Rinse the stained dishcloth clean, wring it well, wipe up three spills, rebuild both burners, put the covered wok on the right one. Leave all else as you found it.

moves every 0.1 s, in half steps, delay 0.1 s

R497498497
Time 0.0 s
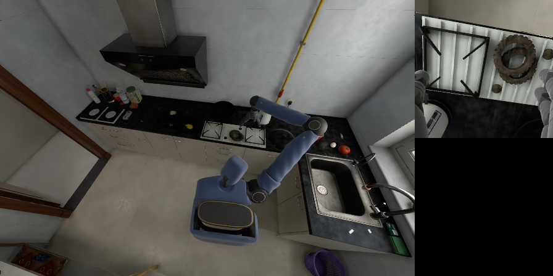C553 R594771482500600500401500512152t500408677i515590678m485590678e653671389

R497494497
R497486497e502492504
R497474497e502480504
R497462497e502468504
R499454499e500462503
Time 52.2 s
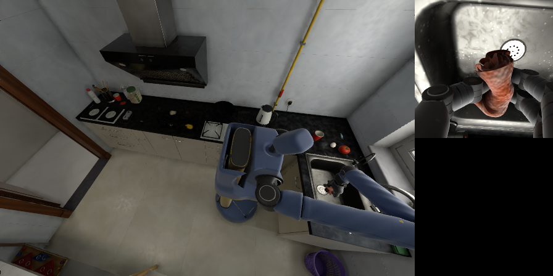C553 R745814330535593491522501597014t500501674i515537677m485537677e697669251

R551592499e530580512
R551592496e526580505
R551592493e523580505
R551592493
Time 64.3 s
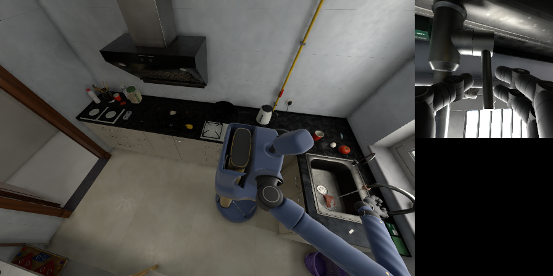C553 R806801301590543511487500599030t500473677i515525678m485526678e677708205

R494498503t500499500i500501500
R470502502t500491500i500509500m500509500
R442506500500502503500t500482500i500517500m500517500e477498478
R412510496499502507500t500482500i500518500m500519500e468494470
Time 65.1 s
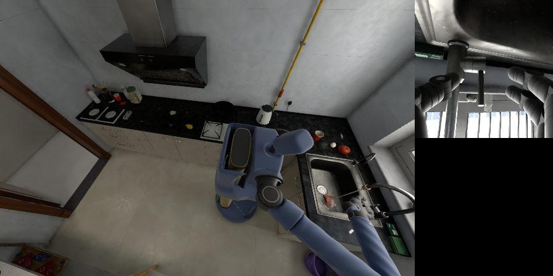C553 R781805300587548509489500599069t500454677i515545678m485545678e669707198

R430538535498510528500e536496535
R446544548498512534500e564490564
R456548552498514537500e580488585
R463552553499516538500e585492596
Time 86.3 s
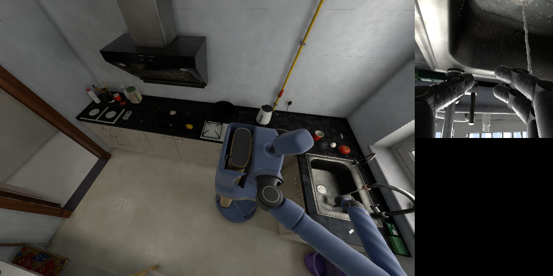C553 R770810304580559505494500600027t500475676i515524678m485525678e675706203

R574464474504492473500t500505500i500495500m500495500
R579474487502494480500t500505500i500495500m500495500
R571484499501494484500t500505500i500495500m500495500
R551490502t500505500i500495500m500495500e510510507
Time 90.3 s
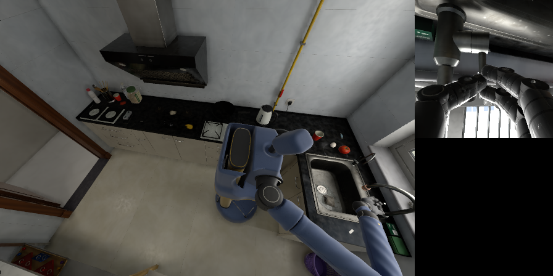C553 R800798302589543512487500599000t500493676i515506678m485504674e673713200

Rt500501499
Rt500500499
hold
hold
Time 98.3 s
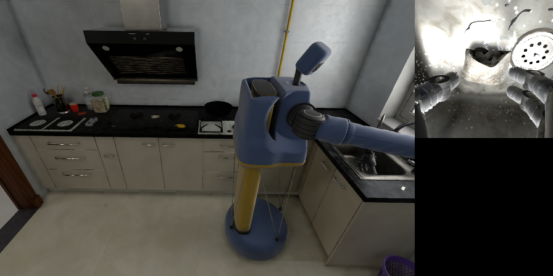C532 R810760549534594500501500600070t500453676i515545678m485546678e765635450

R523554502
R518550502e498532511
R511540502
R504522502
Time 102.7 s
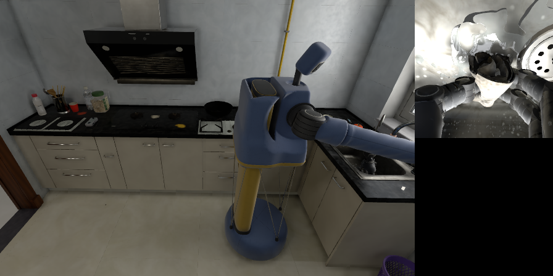C532 R816772549534594501501499600017t500491673i515532676m485528677e765644453

hold
Rm500479494
Rt500519490
hold
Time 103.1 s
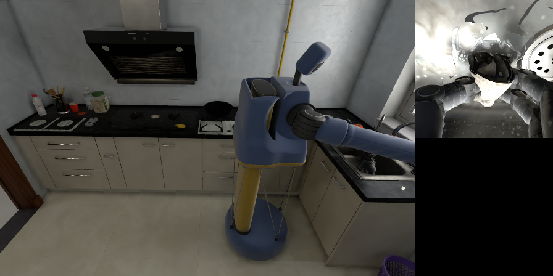C532 R816772549534594501501499600017t500491674i515532676m485528678e765644453

R497502499
R497480499
R497454502
R503434527498500494500i500485497
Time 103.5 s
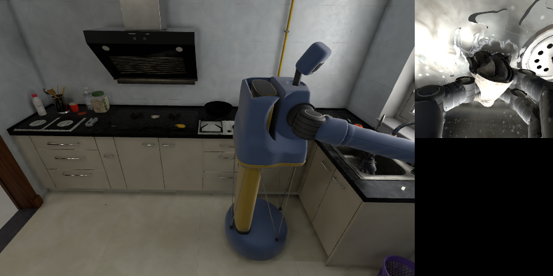C532 R816770549534594500501499600016t500491674i515531676m485527678e765643452

R511430555498500487500t500520490m500479493e515462548
R520446583498500479500
R526464593497502473500
R525480580498502468500i500485496m500478493
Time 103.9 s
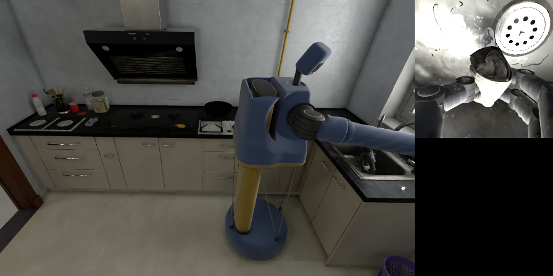C532 R819758561544590500501500600016t500491674i515531677m485527678e767636460

R525484558500500464500t500521489
R524484537500500461500e503504544
R522484529499500460500e503504541
R522486529499500460500e502510542
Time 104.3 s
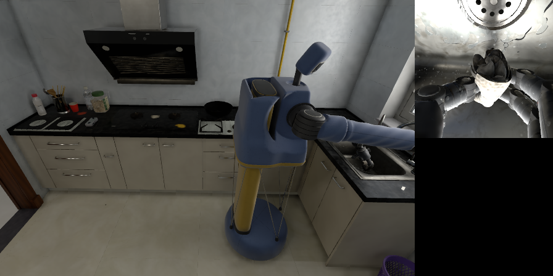C532 R826754572565576499501500600015t500491674i515530677m485527678e769637474

R522488526500500461500e499512542
R517490522499500467500
R513490516501500476500
R506494508500500486500
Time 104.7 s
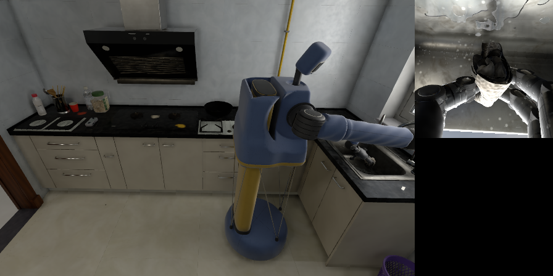C532 R830752578582558499501500600015t500491674i515530677m485527678e769639482

hold
hold
hold
hold
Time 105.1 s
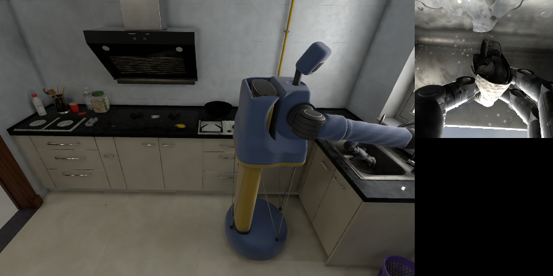C532 R831751578584554499501500600015t500491674i515530677m485527678e769639484

hold
hold
hold
hold
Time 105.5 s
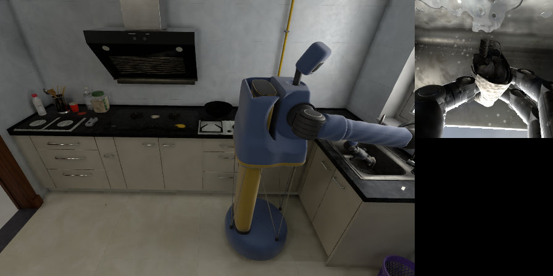C532 R831751578584554499501500600015t500491674i515530677m485527678e769639484

R518498502
R537498502
R542498501
R532498500e501486509
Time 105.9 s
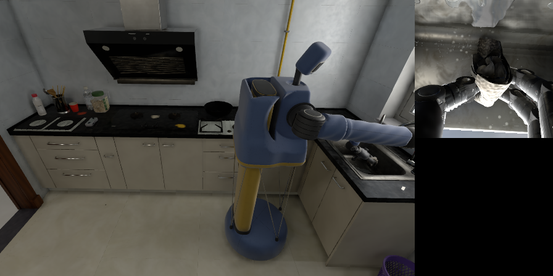C532 R837752578584554499501500600015t500491674i515530677m485527678e769638485

R526498502e502486511
R523498502e499492510
R523500502e501494509
R526500499e500496507
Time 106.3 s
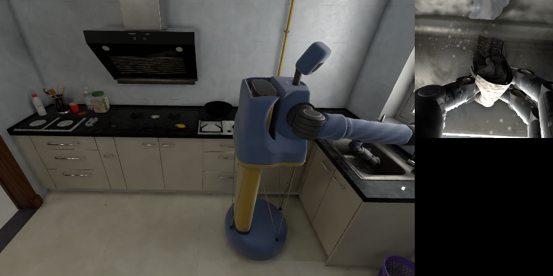C532 R841752578584554499501500600014t500492674i515530676m485527678e769636486

Re500496507
R522498497
hold
hold
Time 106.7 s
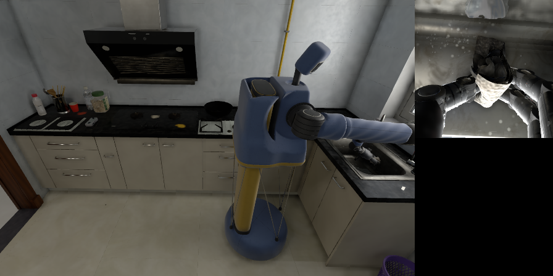C532 R842752579584555500499500600014t500492674i515530676m485526677e769634487

hold
hold
hold
hold
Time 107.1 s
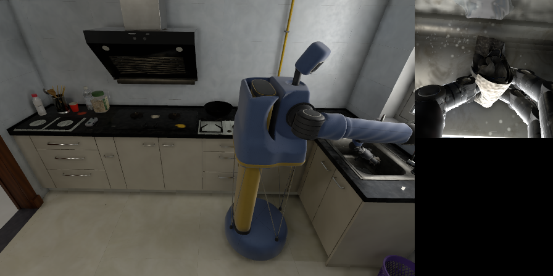C532 R842752579584555500499500600014t500492674i515530676m485526677e769634487

hold
hold
hold
hold
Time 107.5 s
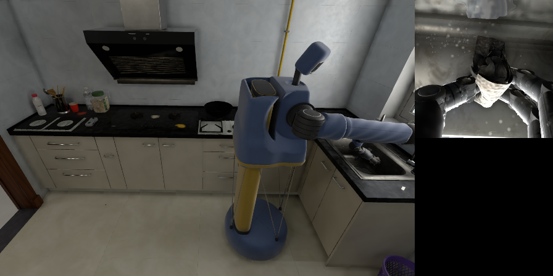C532 R842752579584555501499500600014t500492674i515530676m485526677e770634487

hold
hold
hold
hold
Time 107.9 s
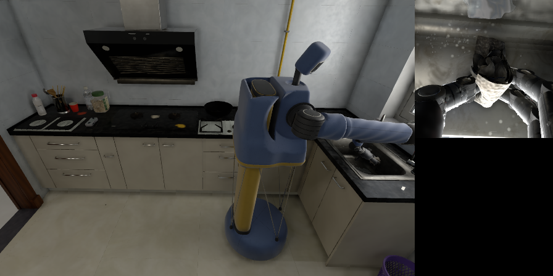C532 R842752579584555501499500600014t500492674i515530676m485526677e770634487

hold
hold
hold
hold
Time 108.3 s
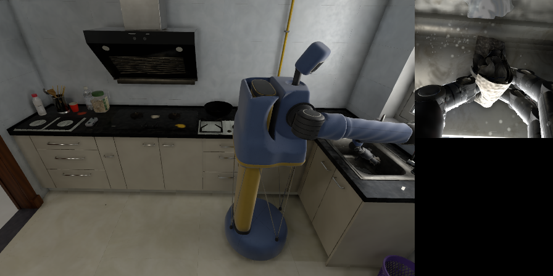C532 R842752579584555501499500600014t500492674i515530676m485526677e770634487

hold
hold
hold
hold
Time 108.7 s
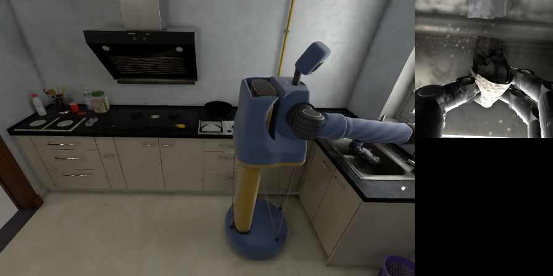C532 R842752579584555501499500600014t500492674i515530676m485526677e770634487

hold
hold
hold
hold
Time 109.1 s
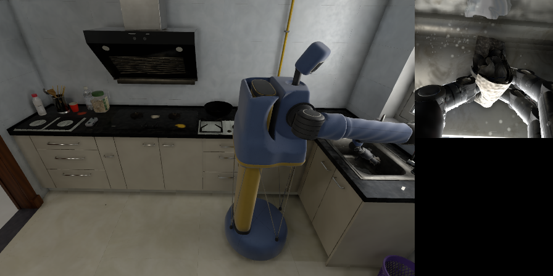C532 R842752579584555501499500600014t500492674i515530676m485526677e770634487

hold
hold
hold
hold
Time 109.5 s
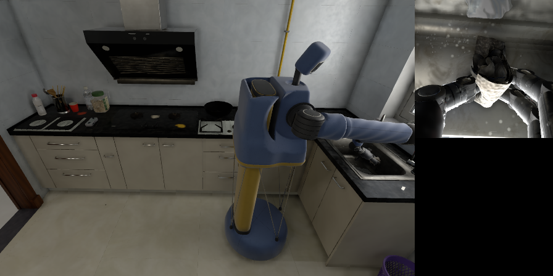C532 R842752579584555501499500600014t500492674i515530676m485526677e770634487

hold
hold
hold
hold
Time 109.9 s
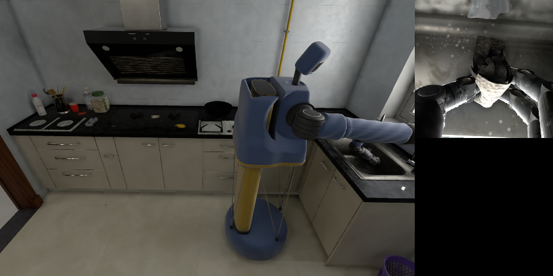C532 R842752579584555501499500600014t500492674i515530676m485526677e770634487

hold
hold
hold
hold
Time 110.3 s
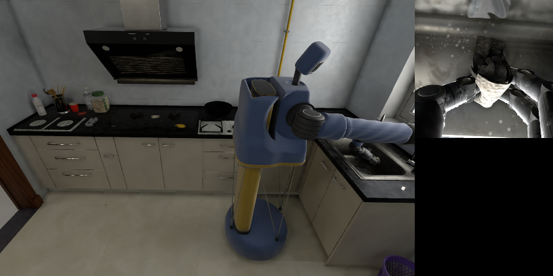C532 R842752579584555501499500600014t500492674i515530676m485526677e770634487

hold
hold
hold
hold
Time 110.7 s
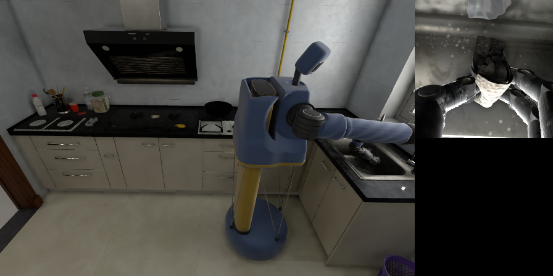C532 R842752579584555501499500600014t500492674i515530676m485526677e770634487

hold
hold
hold
hold
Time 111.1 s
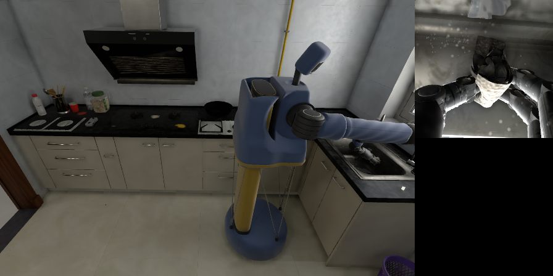C532 R842752579584555501499500600014t500492674i515530676m485526677e770634487

hold
hold
hold
hold
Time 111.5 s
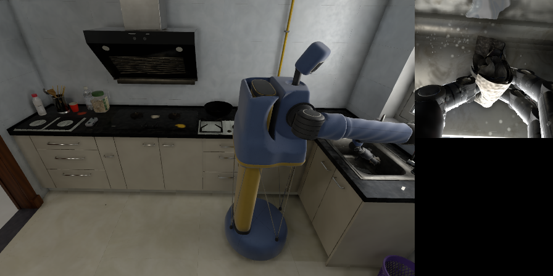C532 R842752579584555501499500600014t500492674i515530676m485526677e770634487

hold
hold
hold
hold
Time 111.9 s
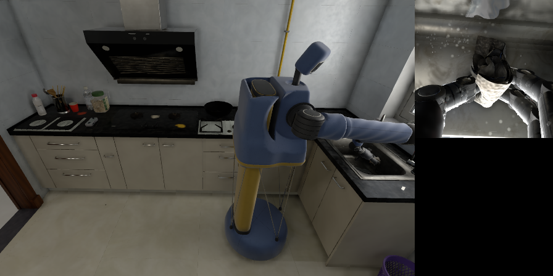C532 R842752579584555501499500600014t500492674i515530676m485526677e770634487

hold
hold
hold
hold
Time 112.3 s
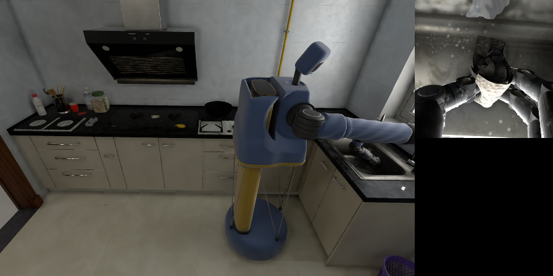C532 R842752579584555501499500600014t500492674i515530676m485526677e770634487

hold
hold
hold
hold
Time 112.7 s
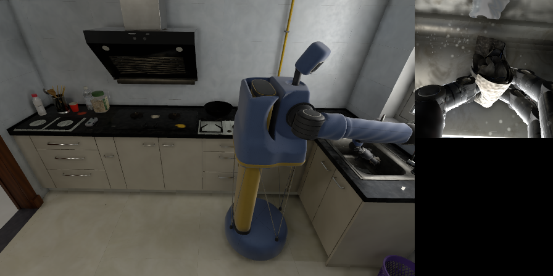C532 R842752579584555501499500600014t500492674i515530676m485526677e770634487

hold
hold
hold
hold
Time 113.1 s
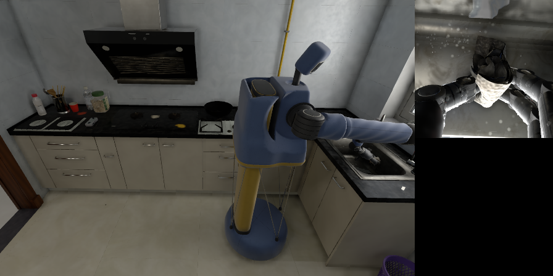C532 R842752579584555501499500600014t500492674i515530676m485526677e770634487

hold
hold
hold
hold
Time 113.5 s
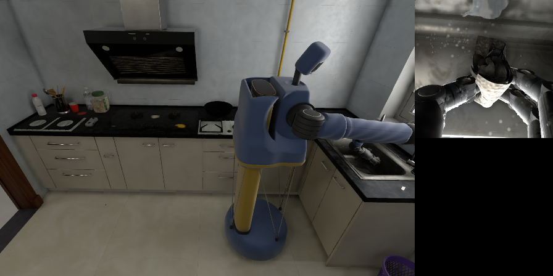C532 R842752579584555501499500600014t500492674i515530676m485526677e770634487

hold
hold
hold
hold
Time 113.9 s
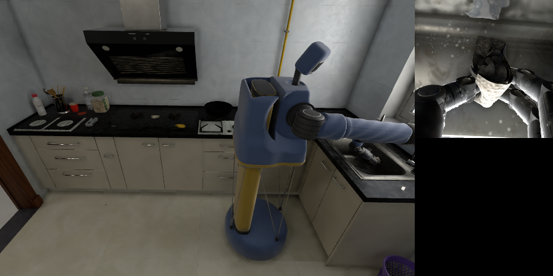C532 R842752579584555501499500600014t500492674i515530676m485526677e770634487

hold
hold
hold
hold
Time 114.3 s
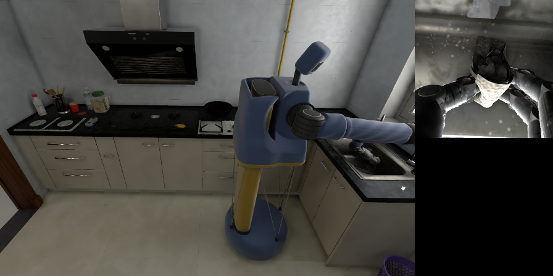C532 R842752579584555501499500600014t500492674i515530676m485526677e770634487

hold
hold
hold
hold
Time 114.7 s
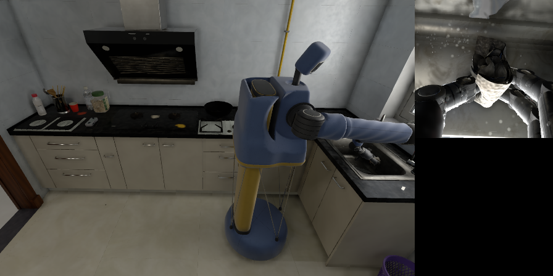C532 R842752579584555501499500600014t500492674i515530676m485526677e770634487

hold
hold
hold
hold
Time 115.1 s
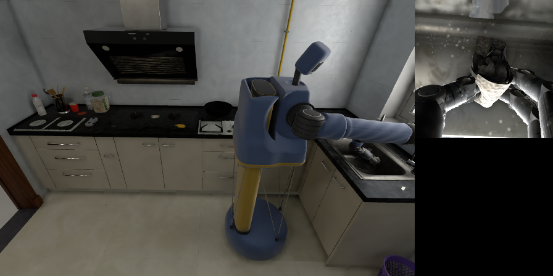C532 R842752579584555501499500600014t500492674i515530676m485526677e770634487

hold
hold
hold
hold
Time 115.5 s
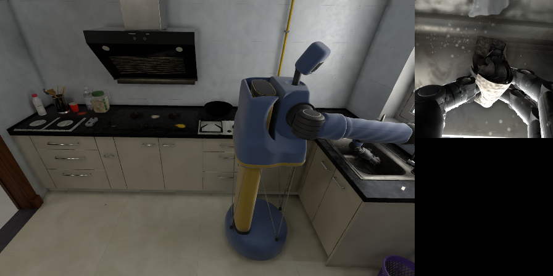C532 R842752579584555501499500600014t500492674i515530676m485526677e770634487

hold
hold
hold
hold
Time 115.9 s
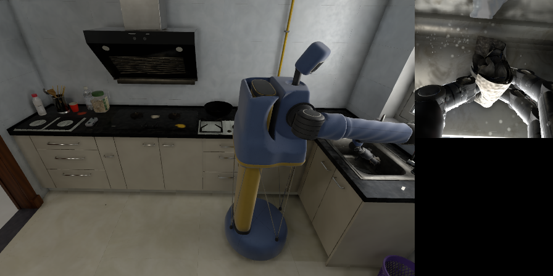C532 R842752579584555501499500600014t500492674i515530676m485526677e770634487

hold
hold
hold
hold
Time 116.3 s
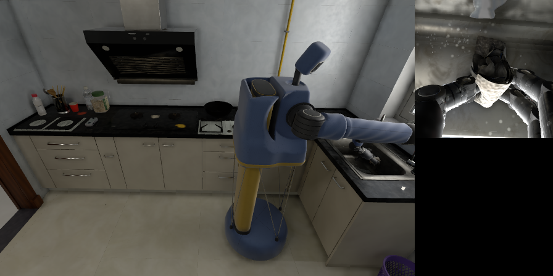C532 R842752579584555501499500600014t500492674i515530676m485526677e770634487

hold
hold
hold
hold
